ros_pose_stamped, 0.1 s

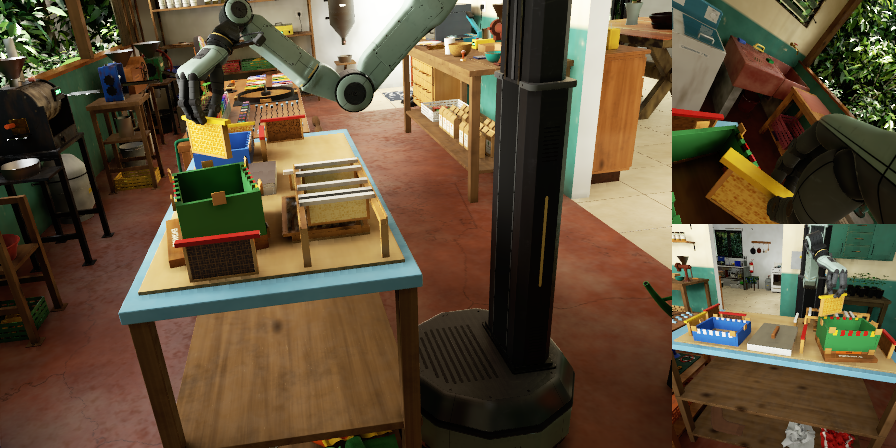R 735 119 1143, 10 9 -99, 71 69 14, 13, tips 20 39 148, 30 71 149, 8 71 150, -14 51 68. Base. Camera 537 1425 1403, -6 -91 -40, -99 10 -8
pose: {position: {x: 0.7353, y: 0.1192, z: 1.1428}, orientation: {x: 0.391, y: 0.918, z: 0.062, w: 0.029}}
gripper: {position: 0.0130}
thumb: {thumb_x: 0.0196, thumb_y: 0.0392, thumb_z: 0.1483}
index: {index_x: 0.0303, index_y: 0.0713, index_z: 0.1495}
middle: {middle_x: 0.0084, middle_y: 0.0712, middle_z: 0.1498}
ring: {ring_x: -0.0136, ring_y: 0.0510, ring_z: 0.0680}
base: {forward: 0.0000, left: 0.0000, turn_left: 0.000}

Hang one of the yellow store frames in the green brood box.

pose: {position: {x: 0.7333, y: 0.1462, z: 1.1398}, orientation: {x: 0.318, y: 0.946, z: 0.064, w: 0.019}}
gripper: {position: 0.0004}
thumb: {thumb_x: 0.0207, thumb_y: 0.0551, thumb_z: 0.1433}
index: {index_x: 0.0292, index_y: 0.0646, index_z: 0.1475}
middle: {middle_x: 0.0077, middle_y: 0.0639, middle_z: 0.1467}
ring: {ring_x: -0.0136, ring_y: 0.0506, ring_z: 0.0683}
